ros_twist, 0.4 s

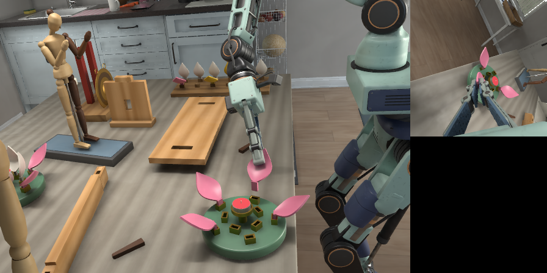R 350 349 113, -20 72 -67, 17 70 70, 5. Base. Camera 297 1102 564, 20 -87 -46, -98 -17 -10

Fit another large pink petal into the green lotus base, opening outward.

twist: {linear: {x: 0.005, y: 0.001, z: -0.023}, angular: {x: -0.02, y: -0.02, z: 0.00}}
gripper: {position: 0.000}
cmd_vel: {linear: {x: 0.000, y: 0.000}, angular: {z: 0.000}}
